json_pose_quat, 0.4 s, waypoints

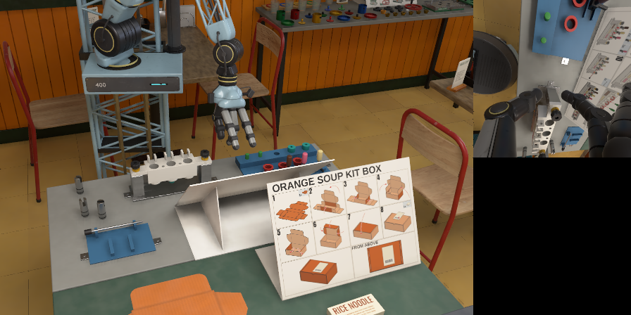R 424 371 948, 20 -3 -98, 90 40 17, 35, tips 0 -31 176, 30 124 157, 0 28 178, -30 124 157. Base. Camera 1815 248 1786, -83 10 -55, 9 100 3
{"arm": {"position": [0.424, 0.371, 0.948], "rotation": [0.092, 0.547, 0.831, 0.043], "gripper": 0.035, "thumb": [0.000, -0.031, 0.176], "index": [0.030, 0.124, 0.157], "middle": [0.000, 0.028, 0.178], "ring": [-0.030, 0.124, 0.157]}, "base": [0.000, 0.000, 0.000]}

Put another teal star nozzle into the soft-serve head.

{"arm": {"position": [0.375, 0.511, 0.926], "rotation": [0.084, 0.471, 0.878, -0.004], "index": [0.030, 0.125, 0.157], "ring": [-0.030, 0.125, 0.157]}}
